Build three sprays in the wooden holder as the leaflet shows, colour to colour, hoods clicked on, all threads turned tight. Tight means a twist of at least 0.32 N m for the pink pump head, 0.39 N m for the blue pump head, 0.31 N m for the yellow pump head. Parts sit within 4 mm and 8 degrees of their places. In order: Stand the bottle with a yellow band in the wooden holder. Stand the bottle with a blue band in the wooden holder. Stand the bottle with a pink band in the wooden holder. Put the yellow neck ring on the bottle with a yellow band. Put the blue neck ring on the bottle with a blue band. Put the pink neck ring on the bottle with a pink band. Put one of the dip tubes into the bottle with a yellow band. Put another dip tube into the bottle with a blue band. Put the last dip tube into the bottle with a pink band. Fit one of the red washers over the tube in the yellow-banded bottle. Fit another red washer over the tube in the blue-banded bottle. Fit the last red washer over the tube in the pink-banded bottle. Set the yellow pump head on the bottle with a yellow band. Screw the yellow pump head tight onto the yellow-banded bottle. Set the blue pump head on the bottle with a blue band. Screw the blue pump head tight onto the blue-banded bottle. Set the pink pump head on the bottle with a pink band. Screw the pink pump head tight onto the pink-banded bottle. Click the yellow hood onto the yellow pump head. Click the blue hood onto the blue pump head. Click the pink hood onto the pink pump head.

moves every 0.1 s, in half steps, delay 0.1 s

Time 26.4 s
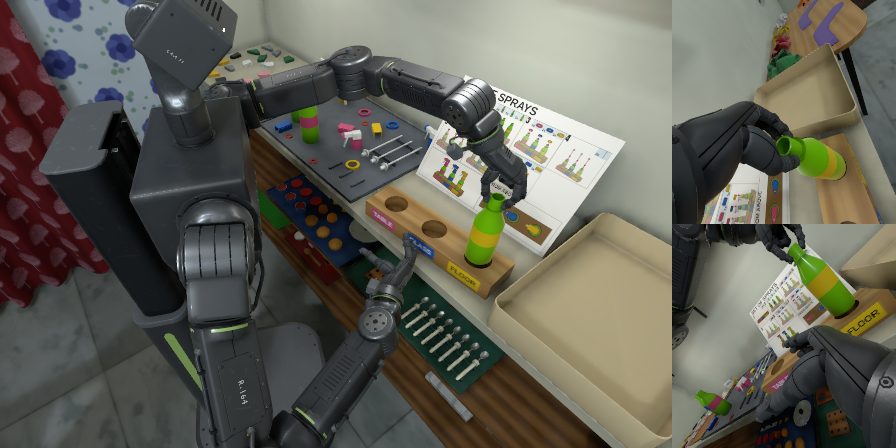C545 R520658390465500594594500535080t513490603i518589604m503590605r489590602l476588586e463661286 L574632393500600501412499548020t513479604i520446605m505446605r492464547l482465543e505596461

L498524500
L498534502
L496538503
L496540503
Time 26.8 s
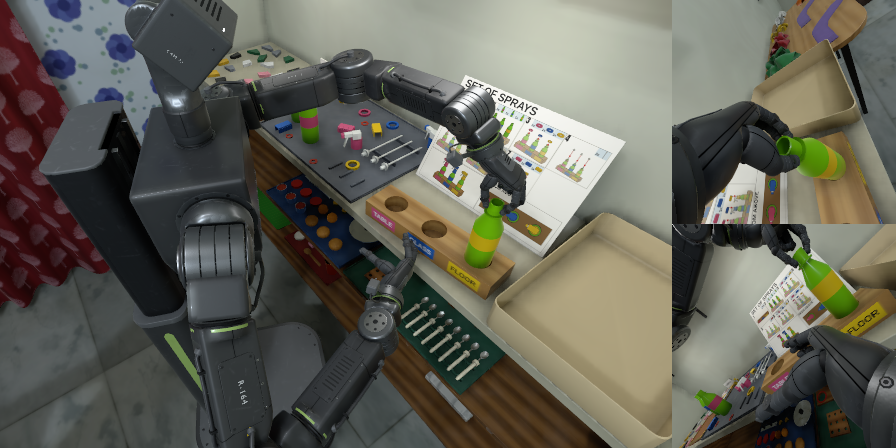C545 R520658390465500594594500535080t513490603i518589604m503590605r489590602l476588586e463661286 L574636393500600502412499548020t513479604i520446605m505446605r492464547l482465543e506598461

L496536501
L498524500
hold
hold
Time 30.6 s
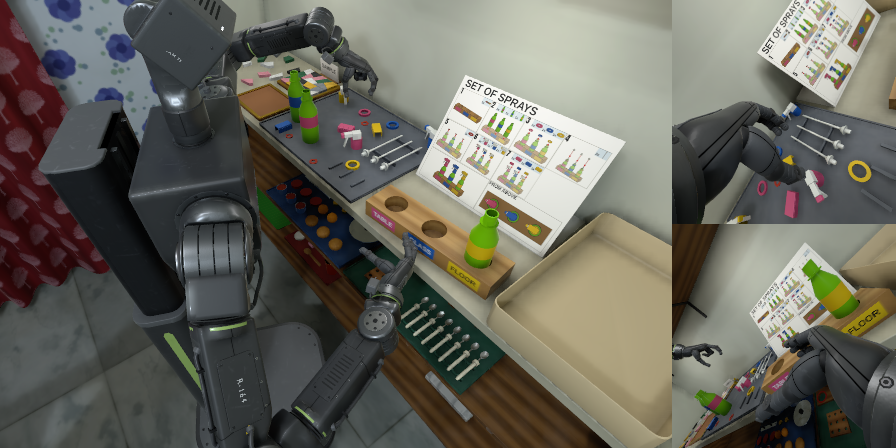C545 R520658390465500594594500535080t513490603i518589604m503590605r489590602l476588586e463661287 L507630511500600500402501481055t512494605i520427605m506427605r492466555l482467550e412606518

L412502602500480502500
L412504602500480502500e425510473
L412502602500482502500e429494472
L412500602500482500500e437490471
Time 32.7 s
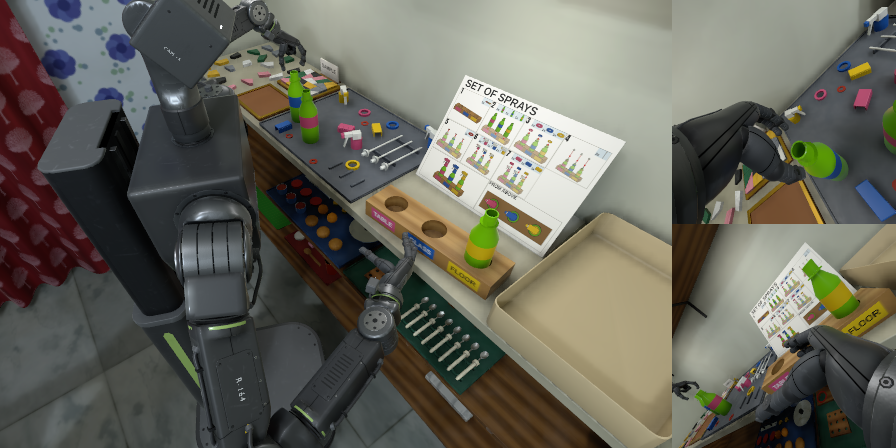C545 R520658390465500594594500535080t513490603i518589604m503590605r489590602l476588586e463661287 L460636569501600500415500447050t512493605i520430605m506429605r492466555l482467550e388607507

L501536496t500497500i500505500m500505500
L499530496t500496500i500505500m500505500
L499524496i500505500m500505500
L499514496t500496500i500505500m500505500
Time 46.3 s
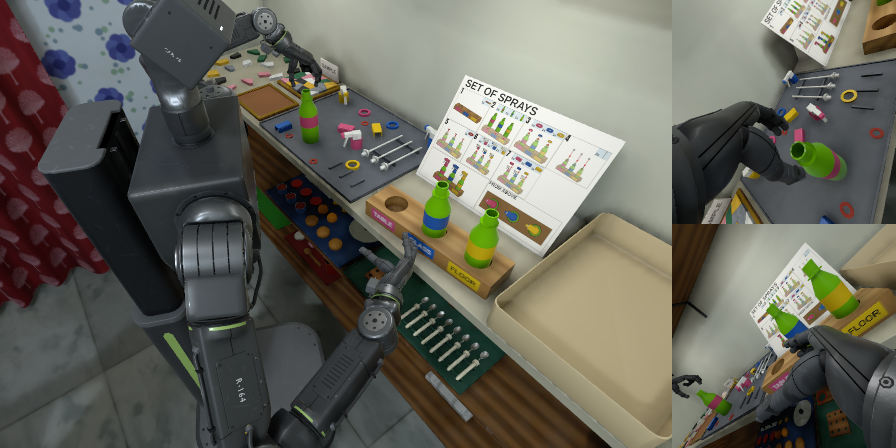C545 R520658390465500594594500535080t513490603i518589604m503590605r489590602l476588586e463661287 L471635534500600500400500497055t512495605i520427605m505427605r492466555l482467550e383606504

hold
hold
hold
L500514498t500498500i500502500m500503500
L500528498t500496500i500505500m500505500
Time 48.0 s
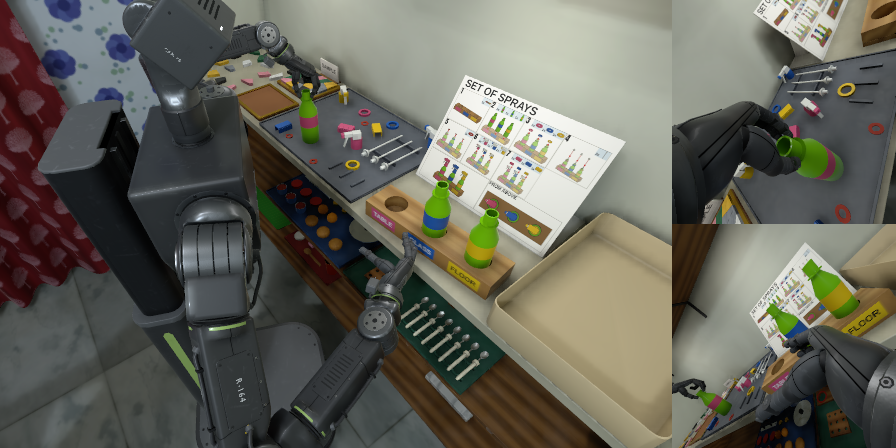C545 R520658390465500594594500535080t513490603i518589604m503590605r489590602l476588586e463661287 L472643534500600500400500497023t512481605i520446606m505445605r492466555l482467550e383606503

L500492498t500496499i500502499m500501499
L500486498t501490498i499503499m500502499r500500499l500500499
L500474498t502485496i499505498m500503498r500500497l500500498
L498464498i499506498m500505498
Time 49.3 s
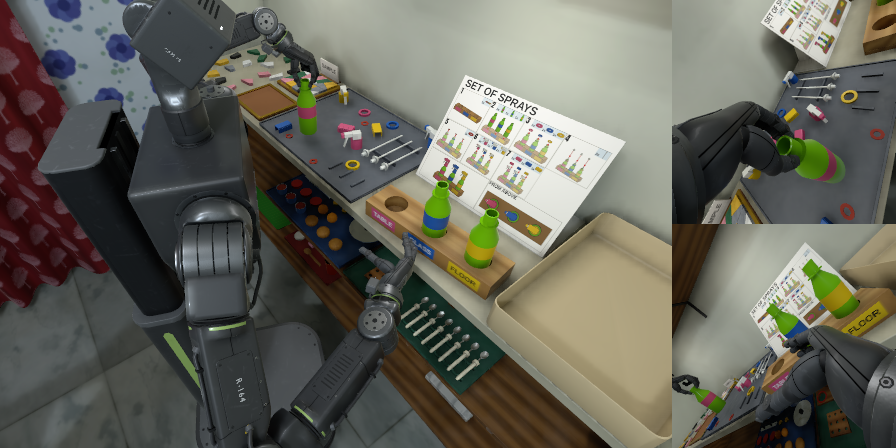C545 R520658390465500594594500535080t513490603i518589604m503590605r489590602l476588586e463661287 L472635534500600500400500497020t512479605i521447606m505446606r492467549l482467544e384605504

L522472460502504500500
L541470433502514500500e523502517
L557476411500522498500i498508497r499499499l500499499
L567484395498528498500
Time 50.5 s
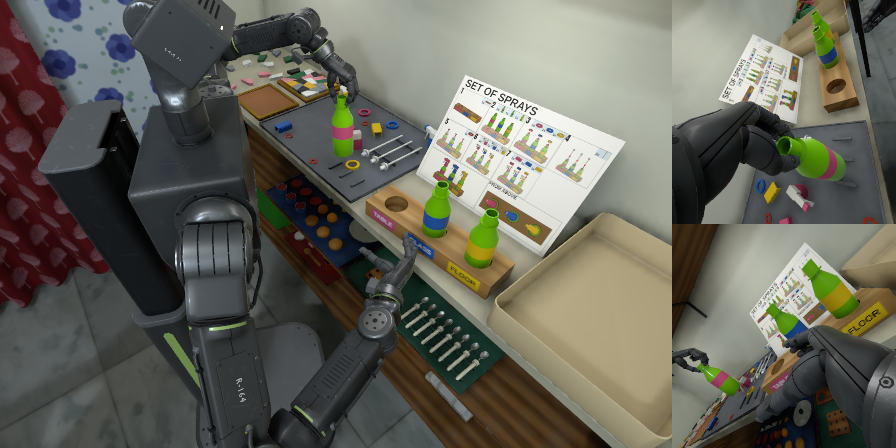C545 R520658390465500594594500535080t513490603i518589604m503590605r489590602l476588586e463661287 L503627487500600500406500535020t513480605i520448605m505447606r491464547l482465543e416604519

L572490384500528498500
L572490384500528498500e639502500
Re505494493 L571490382498528498500e642496489
L572490384498526498500e638496477
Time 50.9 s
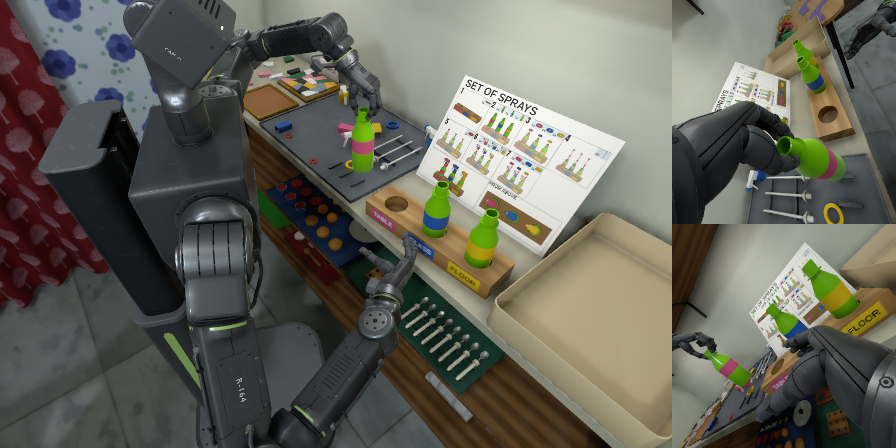C545 R520658390465500594594500535080t513490603i518589604m503590605r489590602l476588586e463661287 L516626467500600500414501550020t513480605i520448605m505447606r491464547l482465543e441604520

L572494386500528498500e636496466
L567502393500526498500e621496460
L561514404500524498500e605506458
L542528429498518498500e568512470
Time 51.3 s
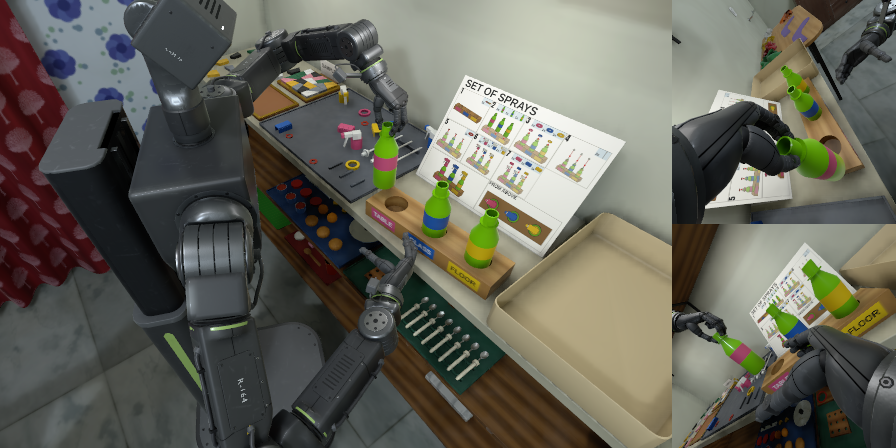C545 R520658390465500594594500535080t513490603i518589604m503590605r489590602l476588586e463661286 L529626447500600499423501564020t513480605i520448605m505447606r491464547l482465543e464604513

L524536456
L510530482
hold
hold
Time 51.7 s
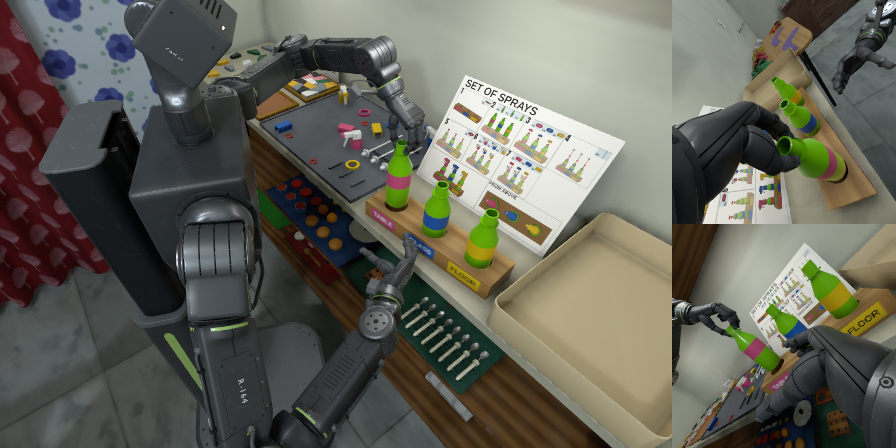C545 R520658390465500594594500535080t513490603i518589604m503590605r489590602l476588586e463660286 L534631440500600498427501568020t513480605i520448605m505447606r491464547l482465543e469606511

hold
hold
hold
hold
L496500501
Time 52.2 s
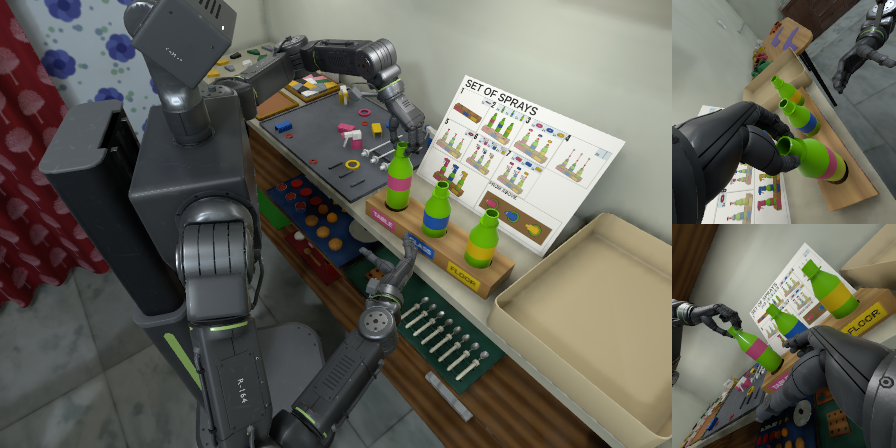C545 R520658390465500594594500535080t513490603i518589604m503590605r489590602l476588586e463660286 L534631440501600498427502568020t513480605i520448605m505447606r491464547l482465543e468606511

hold
hold
L498498500
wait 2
L498500498504500499500
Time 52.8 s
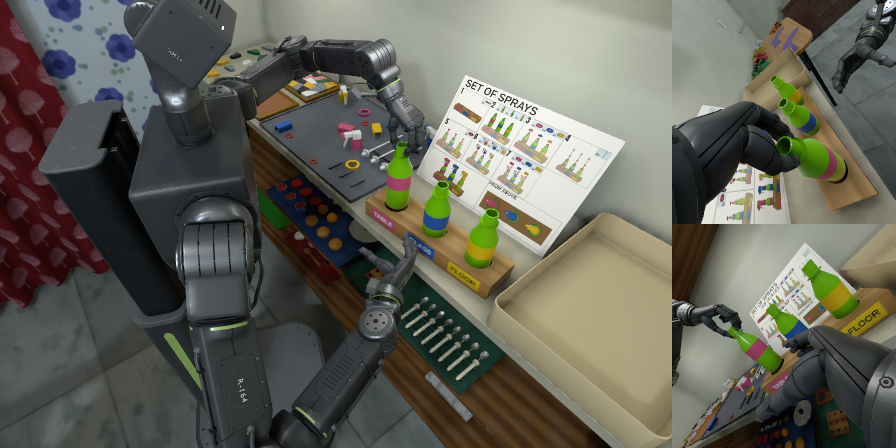C545 R520658390465500594594500535080t513490603i518589604m503590605r489590602l476588586e463660286 L534631440501600498427502568020t513480605i520448605m505447606r491464547l482465543e468606511

L497502496506500501500
L497514496i499507498m499507496
L498524498
L498534500
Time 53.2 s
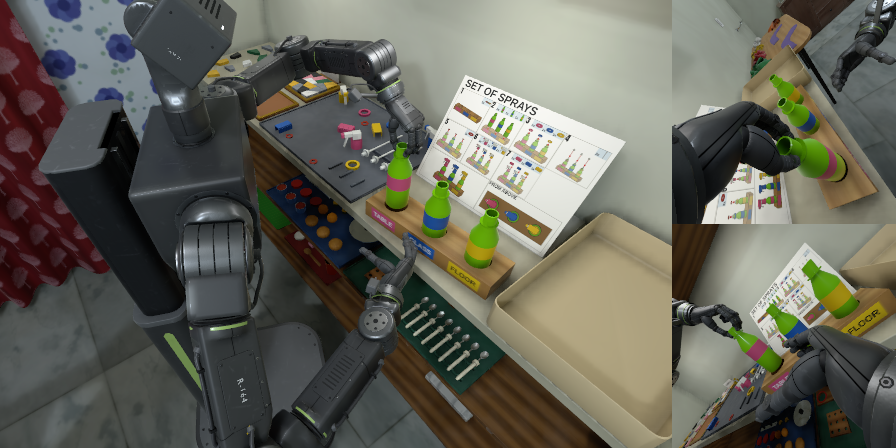C545 R520658390465500594594500535080t513490603i518589604m503590605r489590602l476588586e463660286 L534633440500600501427500568019t513480605i520448605m505447605r491464547l482465543e469606510

L498538500t501486497m500506498
L498540500
L498536500
L498524498
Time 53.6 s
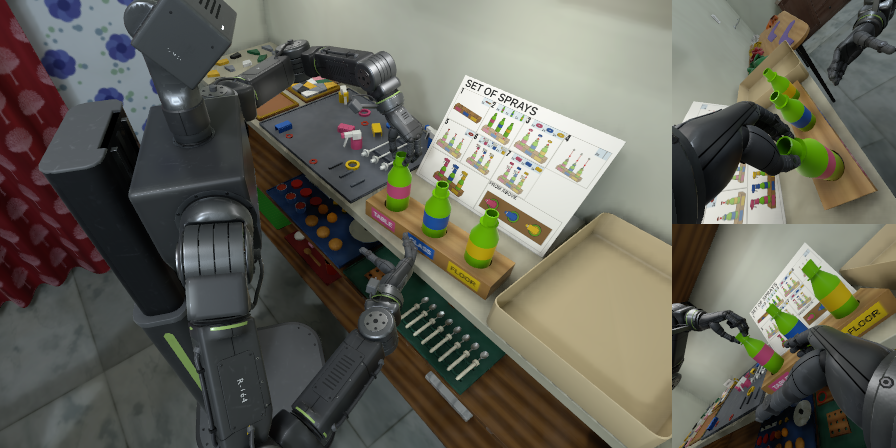C545 R520658390465500594594500535080t513490603i518589604m503590605r489590602l476588586e463660286 L534640440500600501427499568020t513480605i520448606m505447605r491464547l482465543e468610511

hold
hold
hold
Lt500493499i499504499m500503499
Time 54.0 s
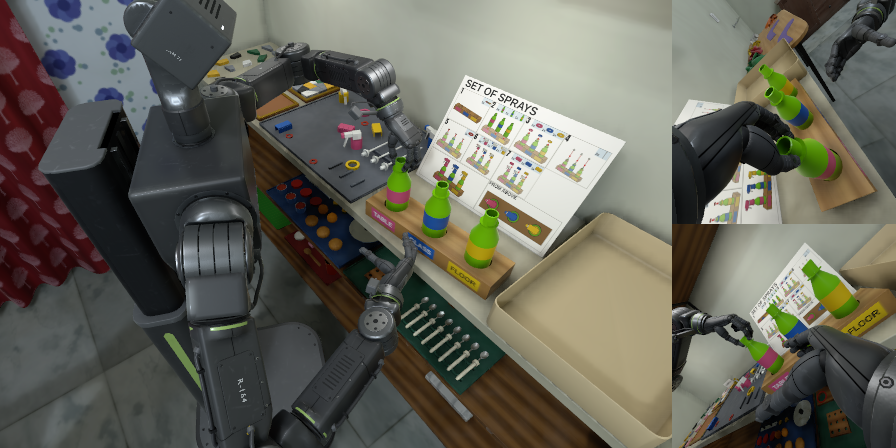C545 R520658390465500594594500535080t513490603i518589604m503590605r489590602l476588586e463660286 L534642440500600501427499568021t513481605i520447606m505447605r491464547l482465543e468610511

L498498500t501500500i500501500m500501500
Lt500501500i500499500m500499500
L498496500t500501500i500498500m500498500
L498490500t500501500i500497500m500497500
L498482500t500502500i500497500m500497500
L498470498t500507500i500490500m500492500r500500502l500501503
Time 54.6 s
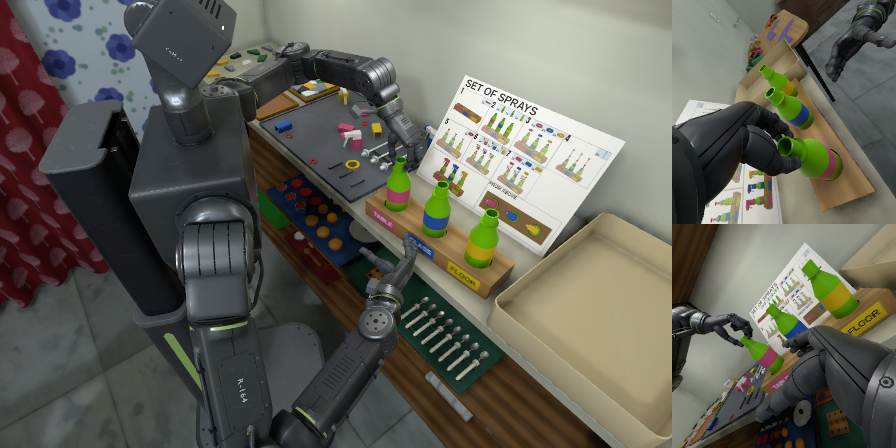C545 R520658390465500594594500535080t513490603i518589604m503590605r489590602l476588586e463660286 L534641440500600501427499568026t513482605i521444606m505444605r491464547l482465543e468610511

L496456501t500511500i500486500m500487500r500501503
L493436507500490500500t500512499i499484499m500485500r500502506l500502505
L489424518500480500500t500508499r500501503
L479440537500468498500l500500502
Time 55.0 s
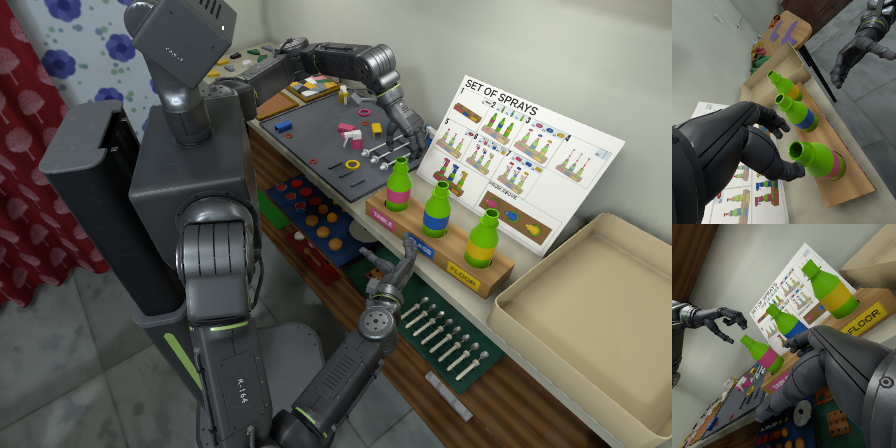C545 R520658390465500594594500535080t513490603i518589604m503590605r489590602l476588586e463660286 L533631441500600501424499564054t513494605i520428605m505428605r491466552l481467548e468606511

L468472559500460498500t500501500i500499500m501498500r500500502l501500501
L458512583500458500500r500500503l501500501
L452540596500458500500r500500502
L450558600500460500500r500500502l500500501
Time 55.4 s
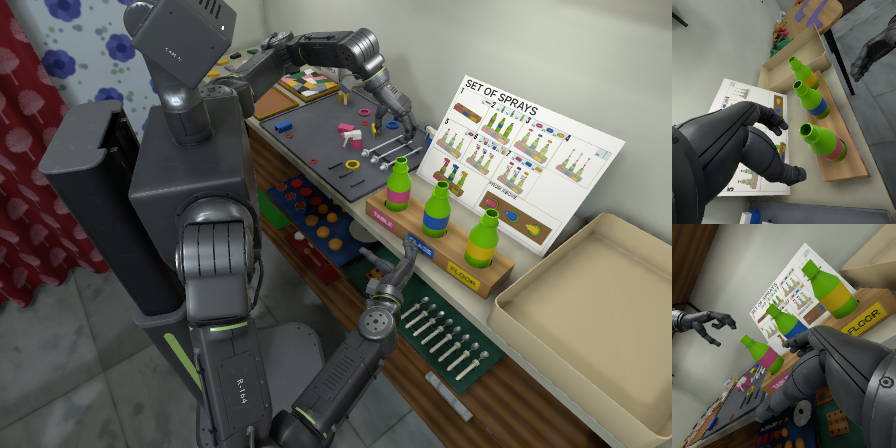C545 R520658390465500594594500535080t513490603i518589604m503590605r489590602l476588586e463660286 L527630454501600501410500544056t513495605i520426605m506427605r492466554l482467549e455605516

L448564601500460500500l500500501
L448566601500462502500
L448568601500462502500
L448568599500462502500
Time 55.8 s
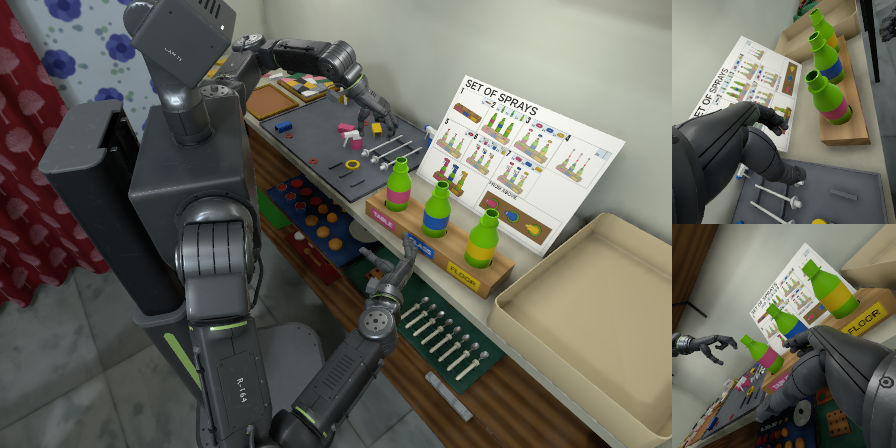C545 R520658390465500594594500535080t513490603i518589604m503590605r489590602l476588586e463660286 L518642472500600500402500521056t513495605i520427605m506427605r492466555l482467550e434607520

L450568598500460500500
L451574594502458500500
L456580585502458500500
L464590568502464500500
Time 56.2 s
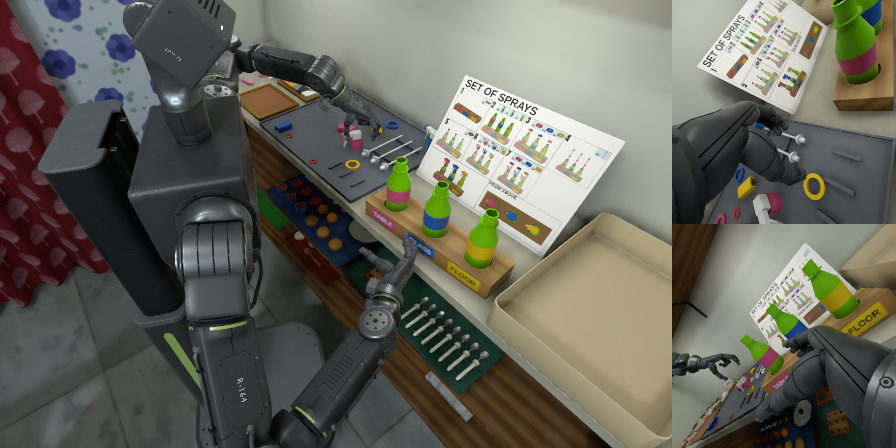C545 R520658390465500594594500535080t513490603i518589604m503590605r489590602l476588586e463660286 L510655489501600500400501496056t513495605i520427605m506427605r492466555l482467550e417606519

L473594550500472500500e477504497
L482586531500480500500e496510501
L490570516500486500500e510512501
R498498498500502500500 L495542505e512508502
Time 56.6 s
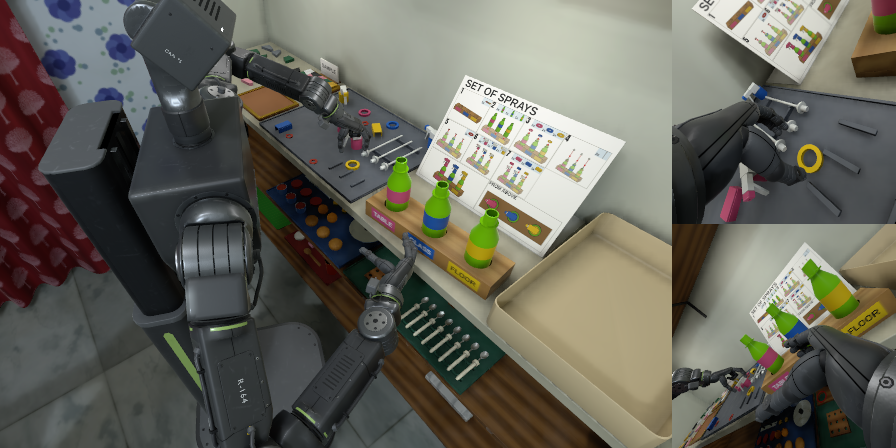C545 R520658390465500594594500535080t513490603i518589604m503590605r489590602l476588586e464661286 L506671496500600500402500481056t513495605i520427605m506427605r492466555l482467550e415607519

Le508504501
L498504498
hold
hold
hold
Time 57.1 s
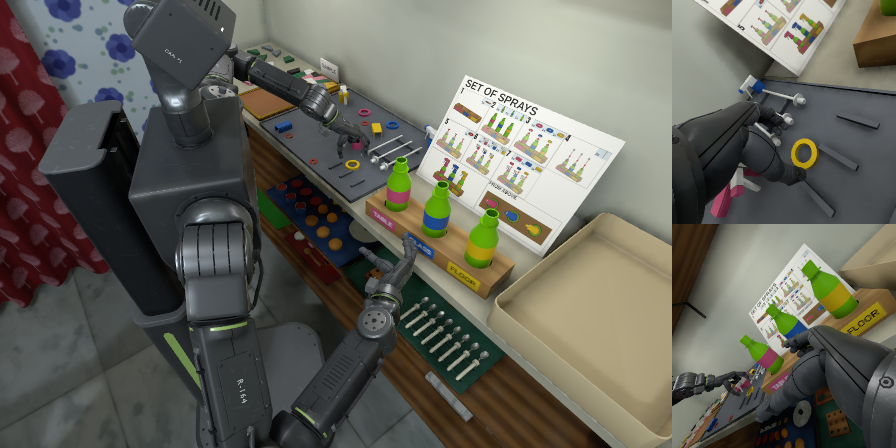C545 R520658390466500594594500534080t513490603i518589604m503590605r489590602l476588586e464660286 L506674496500600500402500480056t513495605i520427605m506427605r492466555l482467550e416607519

hold
L499514496
L499528496500498500500
L499538496
L499538496
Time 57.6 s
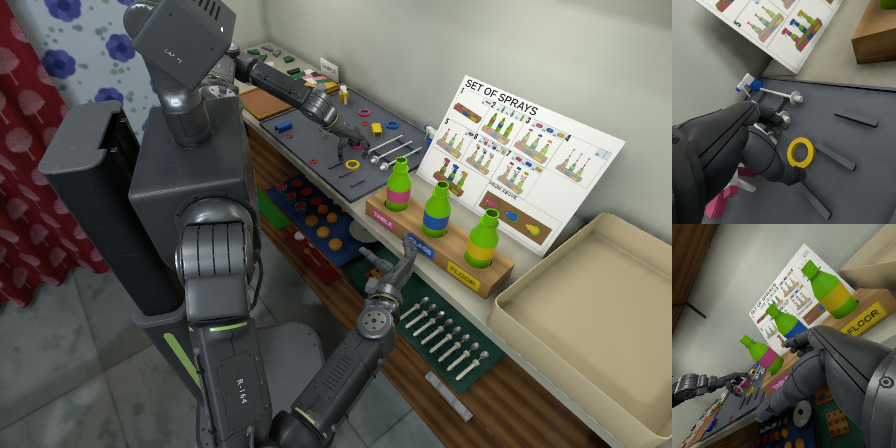C545 R520658390466500594594500534080t513490603i518589604m503590605r489590602l476588586e464660286 L506678496500600500402500479056t513495605i520427605m506427605r492466555l482467550e418608519

L497530496
L498520498
hold
hold
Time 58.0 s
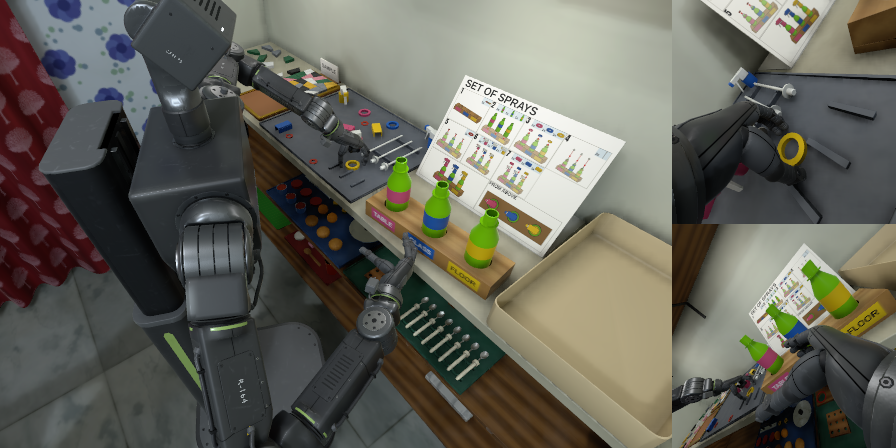C545 R520658390466500594594500534080t513490603i518589604m503590605r489590602l476588586e464660286 L506682496500600500402500479056t513495605i520427605m506427605r492466555l482467550e419609519

hold
Lt500495500i500506500m500505500
hold
Lt500495500i500506500
Lt500496500i500505500m500505500
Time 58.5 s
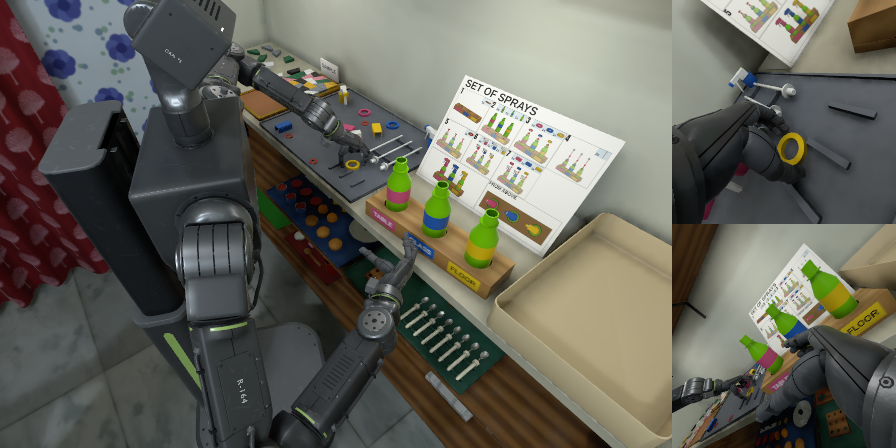C545 R520658390466500594594500534080t513490603i518589604m503590605r489590602l476588586e464660286 L506682496501600500402501479049t513492605i520432605m506428605r492466555l482467550e419609519

Lt500496500i500505500m500505500
Lt500496500i500505500m500505500
Lt500496500i500505500m500505500
Lt500496500i500505500m500505500
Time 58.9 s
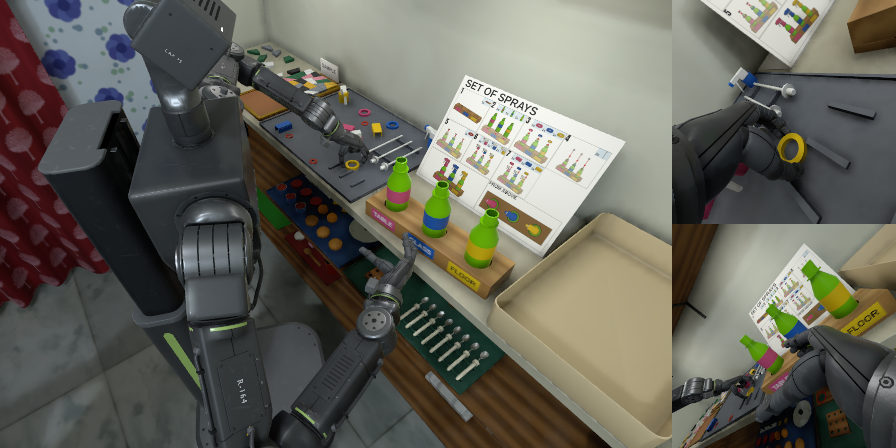C545 R520658390466500594594500534080t513490603i518589604m503590605r489590602l476588586e464660286 L506682496500600500402500479042t513489605i520437605m506433605r492466555l482467550e419609519

Lt500501500i500499500m500505500
Lm500505500
Lm500505500
Lm500506500
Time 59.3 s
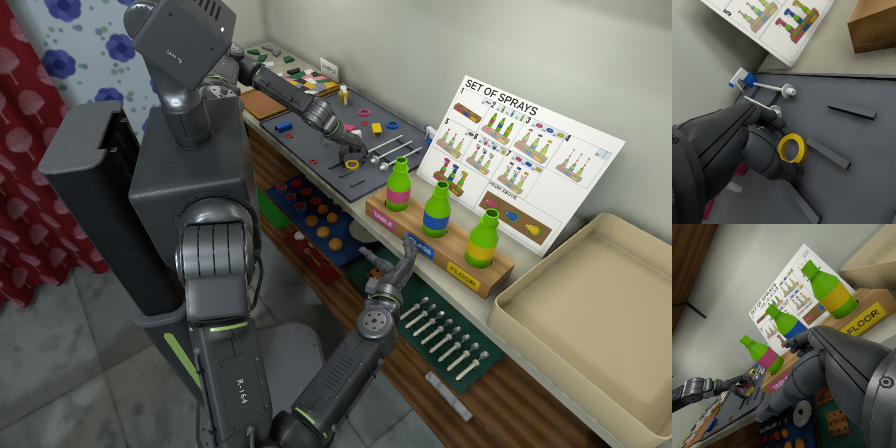C545 R520658390466500594594500534080t513490603i518589604m503590605r489590602l476588586e463660286 L506682496500600500402500479041t513490605i520437605m506436605r492466555l482467550e419609519

Lt500499500
Lm499506500
L498502498500500502500m499506499
Lt500496500i500502500m499503499
Lt501490499i500504499m500505498r500500499l500500499
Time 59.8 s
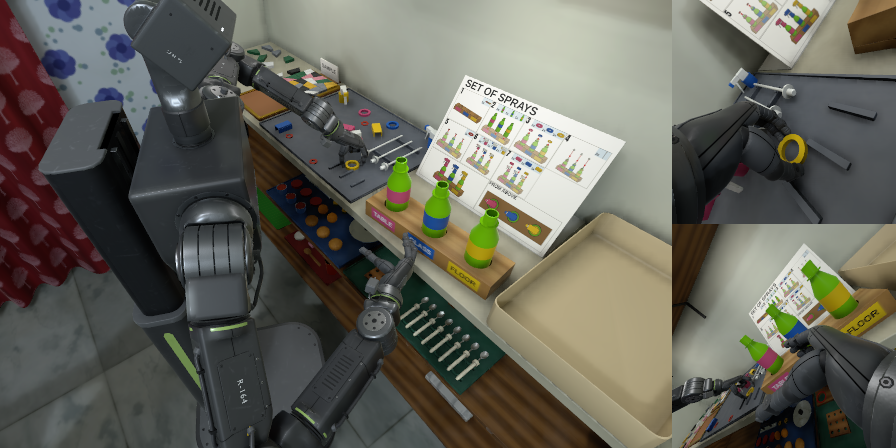C545 R520658390466500594594500534080t513490603i518589604m503590605r489590602l476588586e463660286 L506682496500600500402500479040t513490605i520437605m505439606r492466555l482467550e419609519

Lt501484498i499507499m500507498r500500497l501500498
L496498501t501484498m500509498
L496494501t500484497i499508499m500510497l501500498
L498488500r500500498l501500498
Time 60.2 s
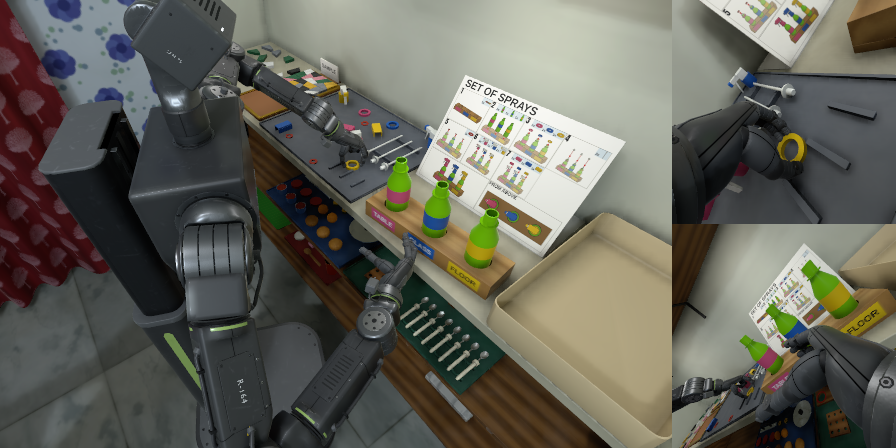C545 R520658390466500594594500534080t513490603i518589604m503590605r489590602l476588586e464660286 L506682496500600500402500479036t513487605i520438605m505439606r492466553l482467548e419609519

L500482498r500500498
L500476498r500500498l500500498
L498472498
L498470498r500500498l500500498
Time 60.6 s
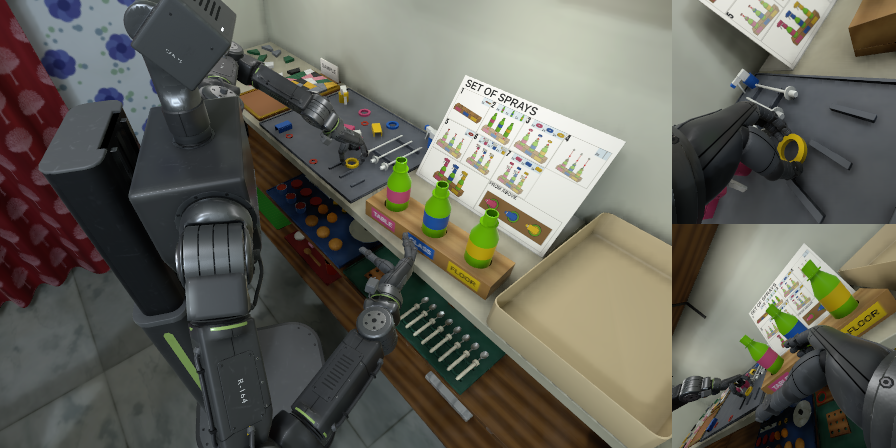C545 R520658390466500594594500534080t513490603i518589604m503590605r489590602l476588586e464660286 L506679496500600500402500479036t512488604i520439605m506440605r492466551l483467546e418608519

L498468498
L498472498
Lr500499498l500499499
hold
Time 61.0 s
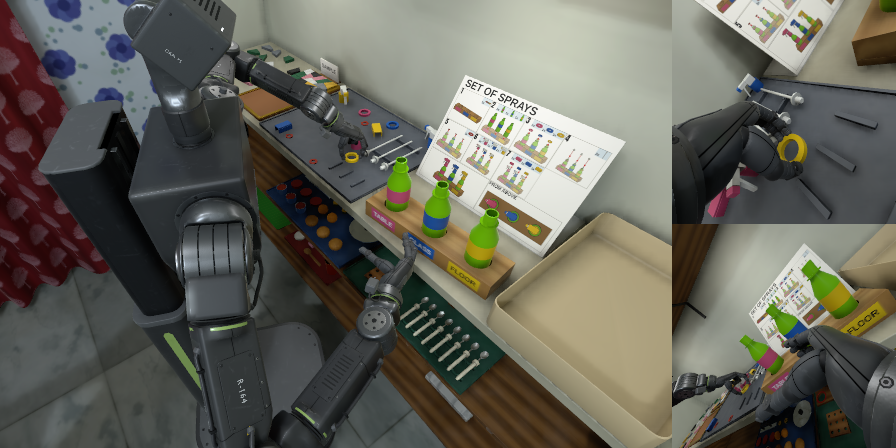C545 R520658390466500594594500534080t513490603i518589604m503590605r489590602l476588586e463660286 L506674496500600500402500479036t512488604i520439605m506440605r492466549l482467544e417607519

hold
hold
L512480486
L526464472500502500500
L549452448500510500500
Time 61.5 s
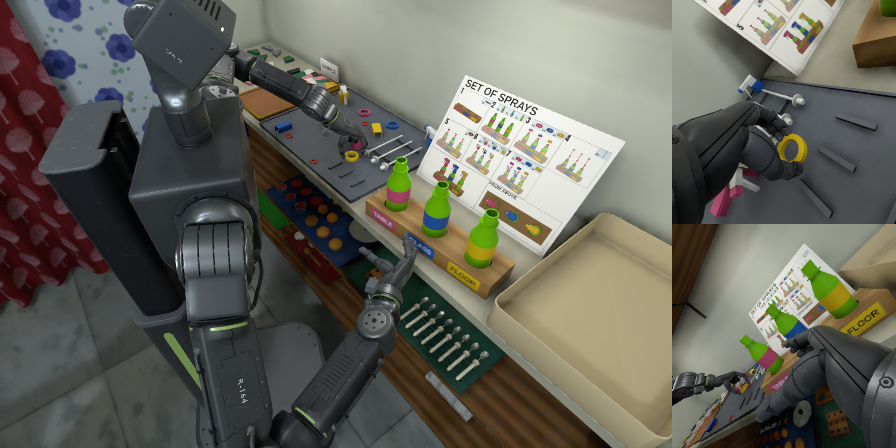C545 R520658390466500594594500534080t513490603i518589604m503590605r489590602l476588586e464660286 L507672495500600500402500479036t512488604i520439605m506440605r492465548l482466543e418608519

R500500498 L565452432500520500500
L579454420500524498500e602518505
L584456413500524498500e615512497
L586454410500522498500
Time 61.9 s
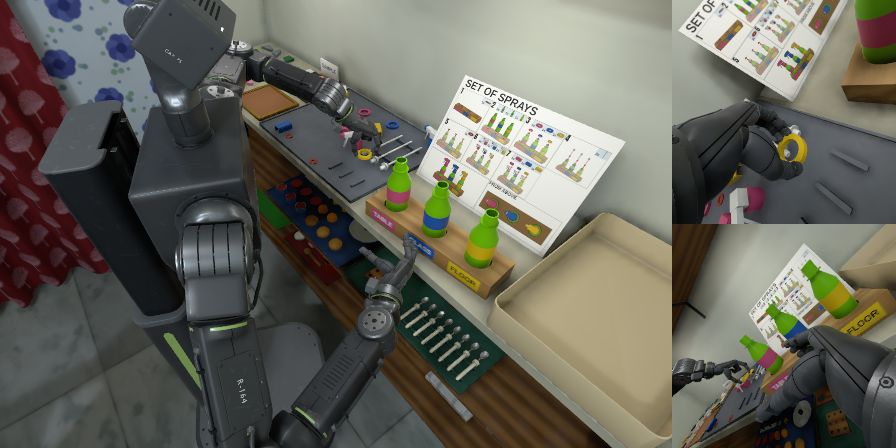C545 R520658390466500594594500534080t513490603i518589604m503590605r489590602l476588586e463660286 L519664483500600500400500490036t512488604i520439605m506440605r492465548l482466543e434611520

L585456408500522500500
L585456408500522500500
L587456408500522498500
L585456408500522498500
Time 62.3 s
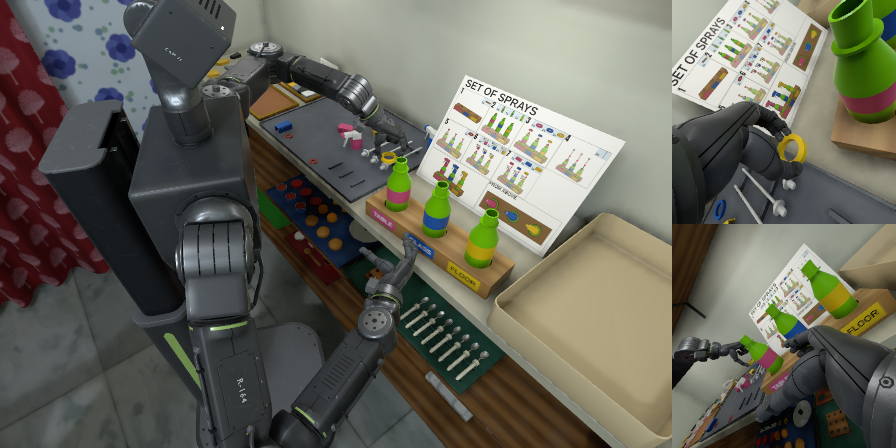C545 R520658390466500594594500534080t513490603i518589604m503590605r489590602l476588586e463660286 L535656467499600500400499504036t512488604i520439605m506440605r492465548l482466543e456612516

L585456408500522498500e612488449
L584456409500522498500e607486442
L583454407500522498500e600484437
Re500502502 L579454403500524498500e595482429
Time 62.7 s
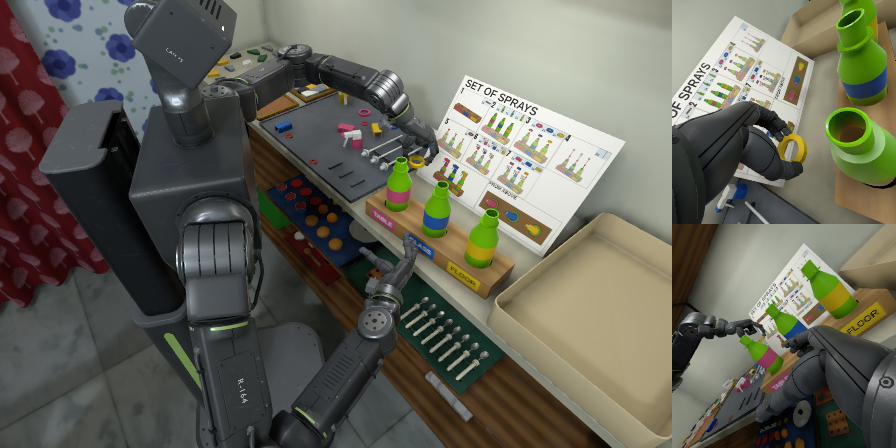C545 R520658390466500594594500534080t513490603i518589604m503590605r489590602l476588586e463660286 L550649451499600500402499518036t512488604i520439605m506440605r492465548l482466543e476610506

L574456398498524498500e591482422
L567456395498524498500e583482419
L561456392497522496500e578480412
L550456387499522496500
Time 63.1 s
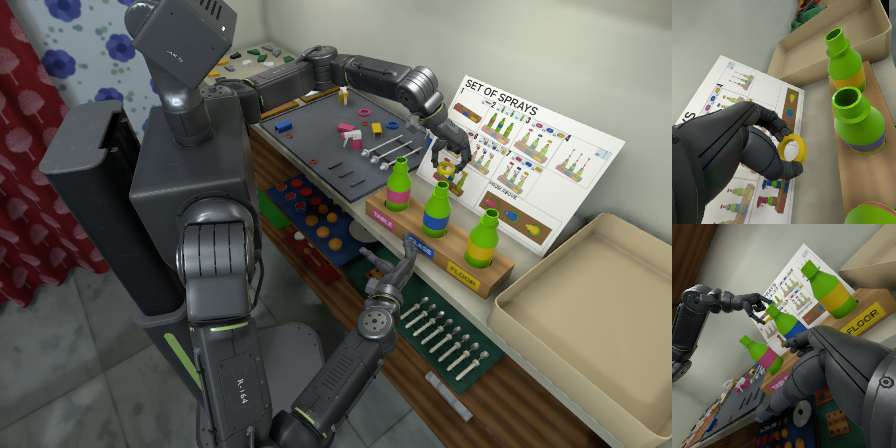C545 R520658390466500594594500534080t513490603i518589604m503590605r489590602l476588586e463660286 L564641433499600500405499532036t512488604i520439605m506440605r492465548l482466543e491606492

L541458383500520498500
L531460380500520498500
L525462379500522498500
L517472382498522498500
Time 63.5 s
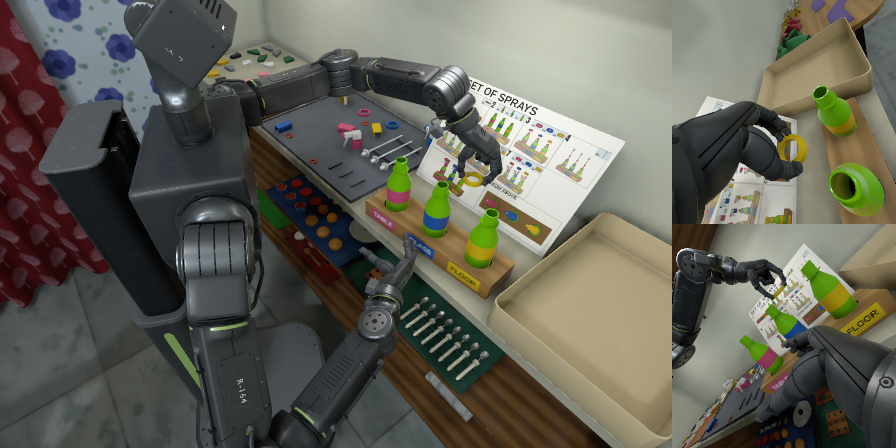C545 R520658390466500594594500534080t513490603i518589604m503590605r489590602l476588586e463660286 L571634412499600500410499544036t512488604i520439605m506440605r492465548l482466543e502603474

L512488393498520498500e530488413
L509510422498514498500e519502437
L505526455500508498500e511512462
L501524482
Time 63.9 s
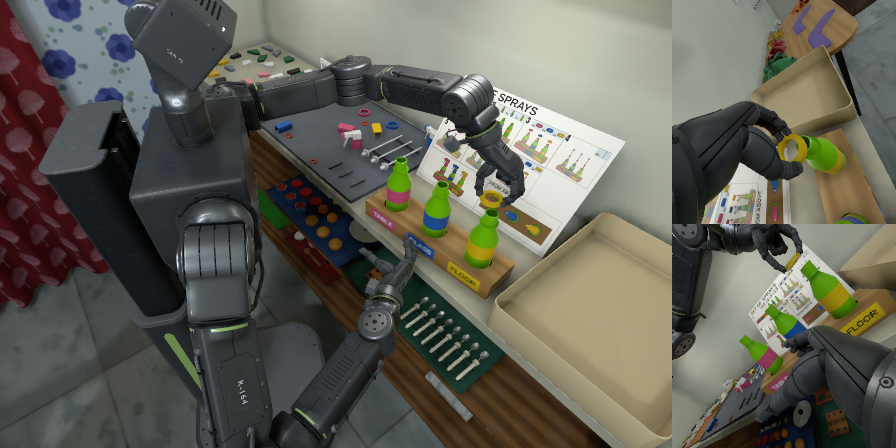C545 R520658389466500594594500534080t513490603i518589604m503590605r489590602l476588586e463661286 L574633394498600500416499554036t512488604i520439605m506440605r492465548l482466543e506602462

L499514496
hold
hold
hold
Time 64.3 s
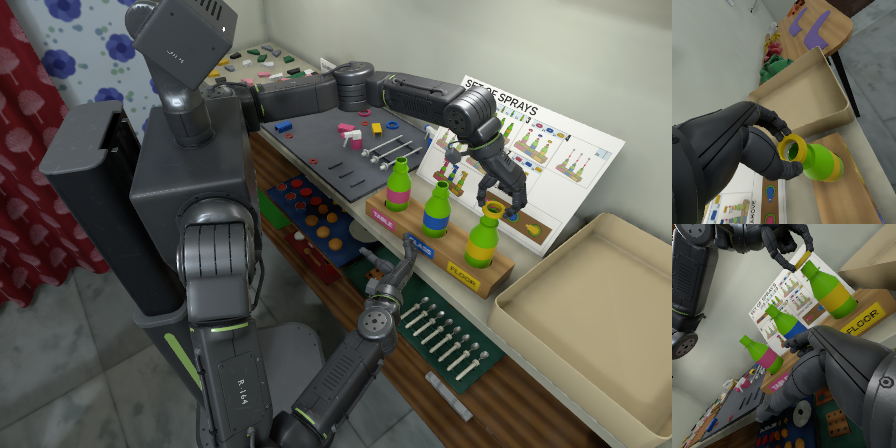C545 R520658390466500594594500534080t513490603i518589604m503590605r489590602l476588586e463661286 L574635392499600500416499555036t512488604i520439605m506440605r492465548l482466543e506603461

L496500503
L496504503498500498500
L496510503
L496518503
L496522501
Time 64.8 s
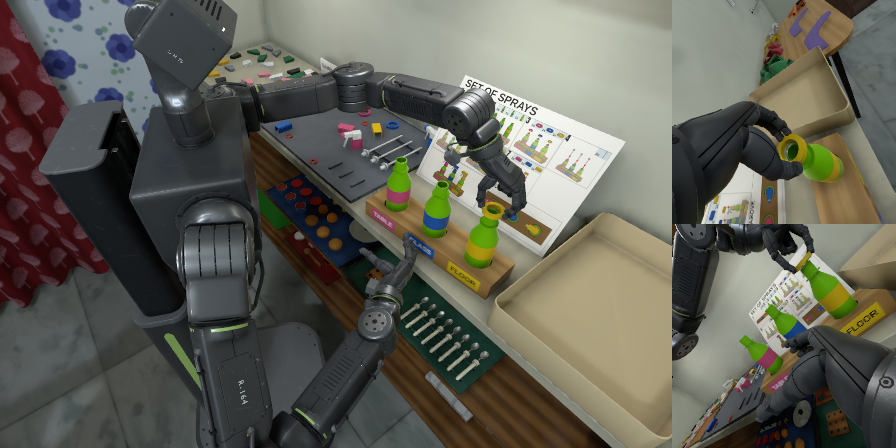C545 R520658390466500594594500534080t513490603i518589604m503590605r489590602l476588586e463661286 L574637392500600499416500555036t512488604i520439605m506440605r492465548l482466543e506605462

L496526501
L498526500
L498524502
L498516502
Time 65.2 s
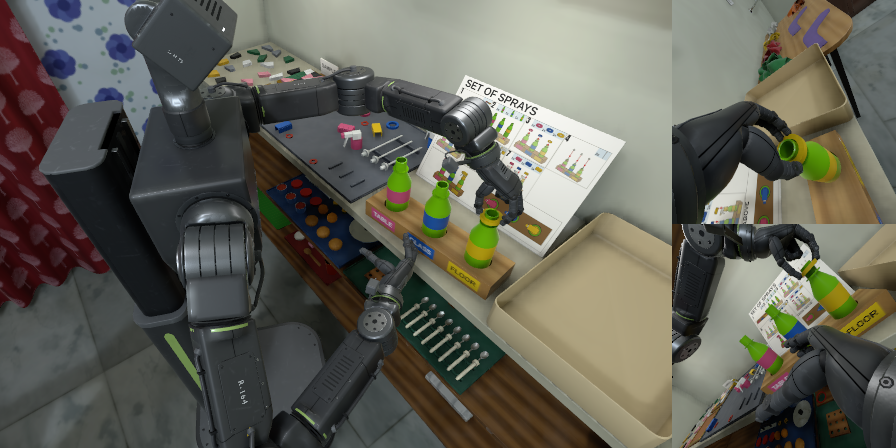C545 R520658390466500594594500534080t513490603i518589604m503590605r489590602l476588586e463661286 L574641392500600499416500555036t512488604i520439605m506440605r492465548l482466543e506607462

hold
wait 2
Lt501492499i500504499m500504499
L496498503t500501500i500501500m500501500
Li500499500m500499500
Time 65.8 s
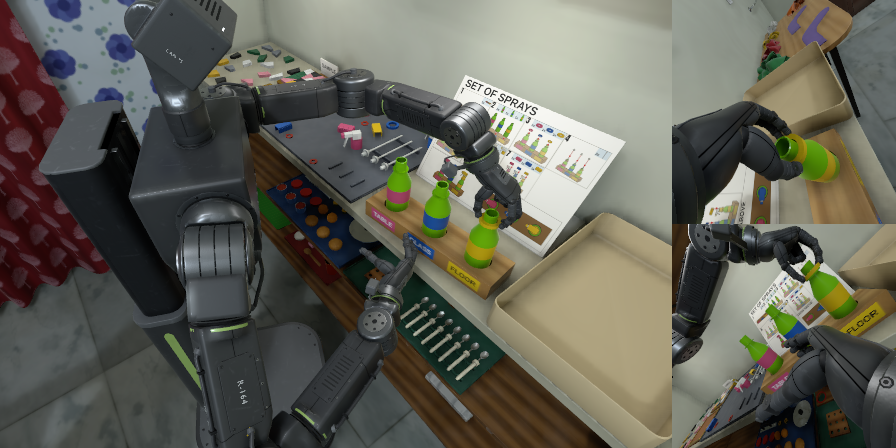C545 R520658390466500594594500534080t513490603i518589604m503590605r489590602l476588586e463661286 L574643392500600499416501555036t512489604i520439605m506440605r492465548l482466543e506608462

L496496503t500501500i500498500m500498500
L498488502t500501500i500497500m500497500
L498478500t500502500i500497500m500497500
L498462500t500507500i500490500m500489500r500500502l500500501
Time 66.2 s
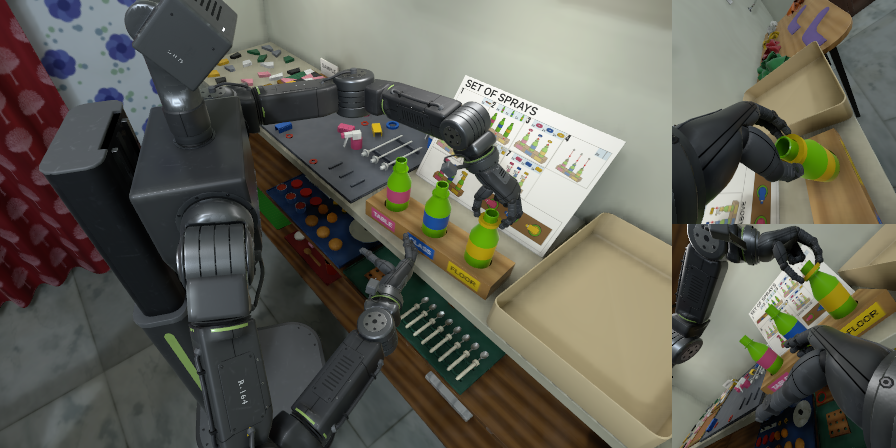C545 R521658390466500594594500534080t513490603i518589604m503590605r489590602l476588586e463661286 L574642392500600499416500555041t512491604i520437605m506437605r492465548l482466543e506607462

L495450505t500506500r500501503l500501504
L489442522500494500500t500503500i500493500
L480444545500486500500r500501505e489466536
L469464579500474500500t500499500e476472568
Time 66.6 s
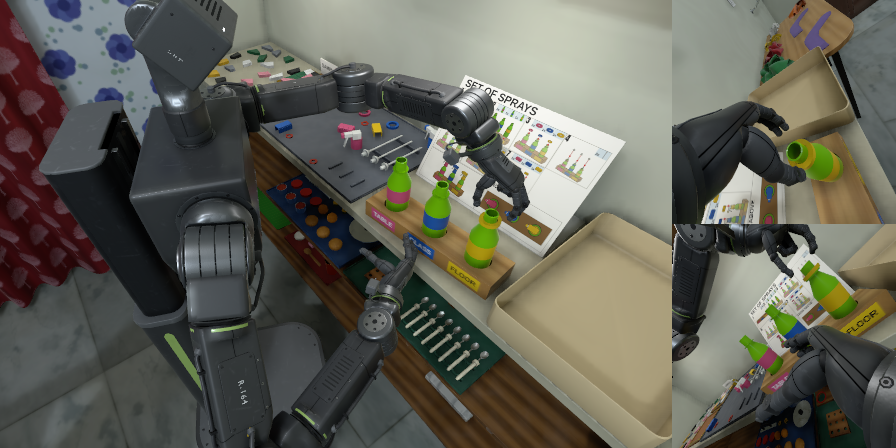C545 R521658389466500594594500534080t513490603i518589604m503590605r489590602l476588586e463660286 L573634394500600499415500553056t512496604i520427605m506427605r492466551l482467547e505602465

L461488603500466500500r500499503l500500501
L455508620500462500500r500500502l500500501e454488600
L454518624500462502500r500500501l500500501e446488601
L452524626500464502500l501500502e440492598
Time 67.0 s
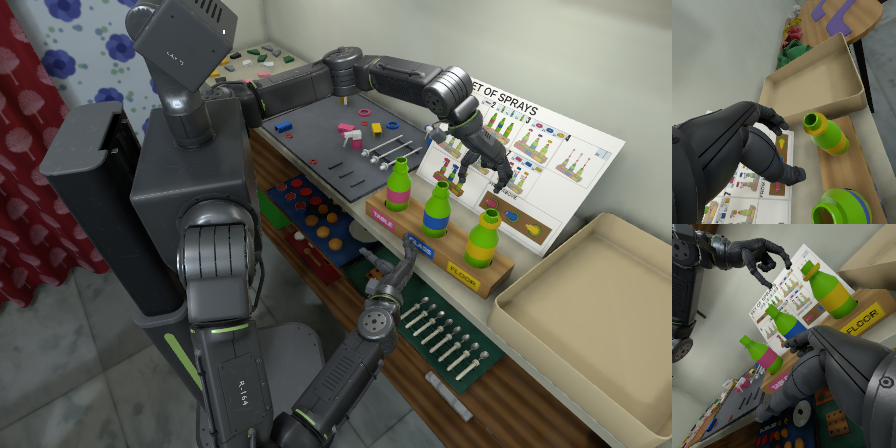C545 R521658390466500594594500534080t513490603i518589604m503590605r489590602l476588586e463660286 L567632412501600499406501535056t512495604i520427605m506427605r492466555l482467548e497599482

L450526627500464502500e437504590
L450526627500464502500e430502585
L452526628500464502500e423492580
L452526626500464502500e422490572
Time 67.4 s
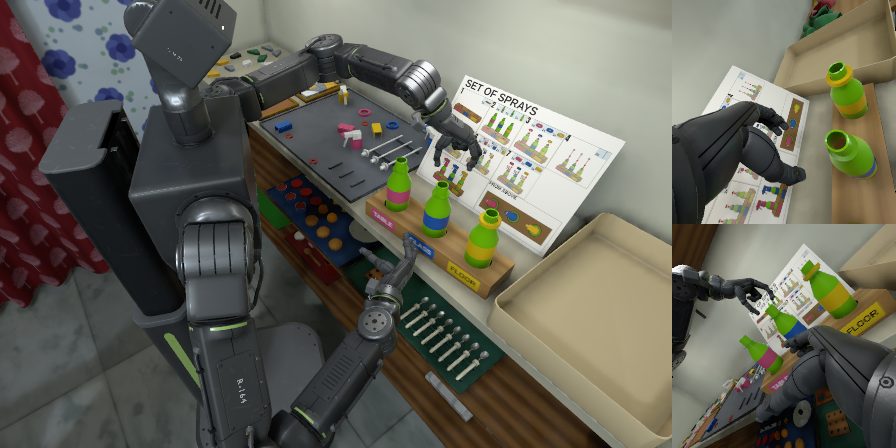C545 R520658390466500594594500534080t513490603i518589604m503590605r489590602l476588586e463661286 L559636434501600498401501513056t512495604i520427605m506427605r492467555l483467550e485599498

L452526626502464502500
L450526627502464502500
L450526627500464502500
L452526626500464502500
